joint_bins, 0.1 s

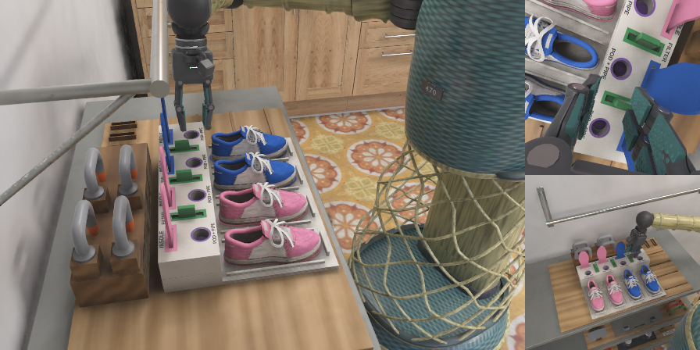R joints 82 55 109 116 -90 -89 -15, 688 -195 174, 14 20 -97, 96 -26 8, 40. Torso joints 558. Base. Camera 971 645 721, -37 -69 -63, -88 47 0

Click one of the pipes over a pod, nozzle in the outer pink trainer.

124 127 133 129 127 138 124 90 129 128 128 128
